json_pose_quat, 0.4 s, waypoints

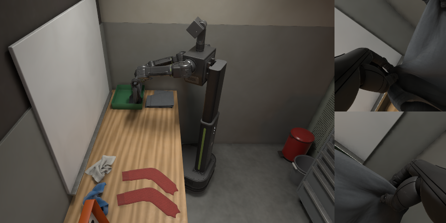R 698 -58 215, 31 17 -94, 86 37 35, 4, tips 13 27 104, 19 43 106, 3 44 107, -11 37 102, -23 40 92. L 617 100 215, 31 16 -94, -95 -1 -31, 0, tips 19 -44 100, 20 -54 107, 5 -41 103, -11 -40 103, -23 -43 92. Base. Camera -500 1545 1254, 38 -71 -59, -88 -48 2
{"right": {"position": [0.698, -0.058, 0.215], "rotation": [0.083, 0.538, 0.824, 0.158], "gripper": 0.004, "thumb": [0.013, 0.027, 0.104], "index": [0.019, 0.043, 0.106], "middle": [0.003, 0.044, 0.107], "ring": [-0.011, 0.037, 0.102], "little": [-0.023, 0.040, 0.092]}, "left": {"position": [0.617, 0.100, 0.215], "rotation": [0.167, -0.709, 0.683, -0.055], "gripper": 0.000, "thumb": [0.019, -0.044, 0.100], "index": [0.020, -0.054, 0.107], "middle": [0.005, -0.041, 0.103], "ring": [-0.011, -0.040, 0.103], "little": [-0.023, -0.043, 0.092]}, "base": [0.000, 0.000, 0.000]}

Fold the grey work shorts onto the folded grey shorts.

{"right": {"position": [0.662, -0.079, 0.200], "rotation": [0.090, 0.537, 0.821, 0.170], "gripper": 0.000, "thumb": [0.019, 0.067, 0.082], "index": [0.014, 0.018, 0.092], "middle": [0.004, 0.028, 0.098], "ring": [-0.010, 0.034, 0.100]}, "left": {"position": [0.581, 0.080, 0.201], "rotation": [0.183, -0.697, 0.691, -0.053], "thumb": [0.018, -0.067, 0.084], "index": [0.016, -0.026, 0.094], "middle": [0.004, -0.036, 0.100], "ring": [-0.011, -0.041, 0.103]}}
